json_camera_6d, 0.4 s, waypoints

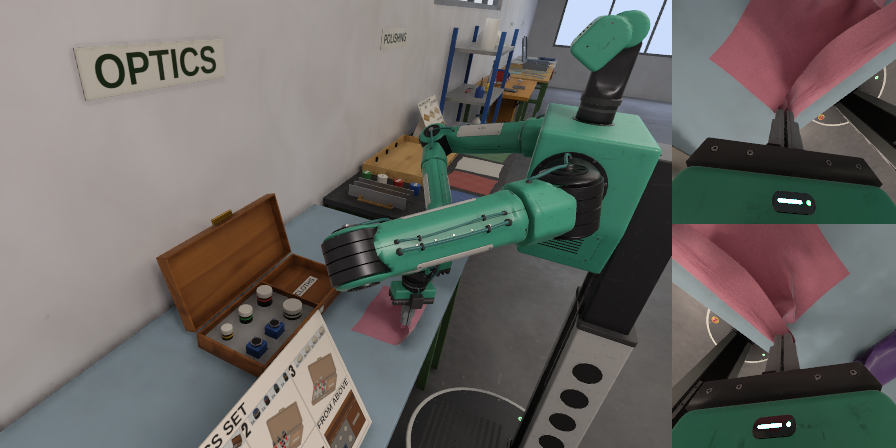R 283 187 1261, -10 87 49, -44 -48 76, 1. L 192 263 1112, -8 87 49, 99 0 17, 2. Base. Camera 829, 6 -87 -48
{"right": {"position": [0.283, 0.187, 1.261], "rotation": [-0.892, 0.142, -0.429, -0.441, -0.481, 0.758], "gripper": 0.001}, "left": {"position": [0.192, 0.263, 1.112], "rotation": [-0.149, -0.500, 0.853, 0.985, -0.003, 0.171], "gripper": 0.002}, "base": [0.000, 0.000, 0.000]}

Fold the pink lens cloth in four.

{"right": {"position": [0.243, 0.174, 1.275], "rotation": [-0.882, 0.068, -0.467, -0.416, -0.580, 0.700], "gripper": 0.000}, "left": {"position": [0.152, 0.250, 1.126], "rotation": [-0.128, -0.574, 0.809, 0.969, 0.100, 0.224], "gripper": 0.001}, "base": [0.000, 0.000, 0.000]}
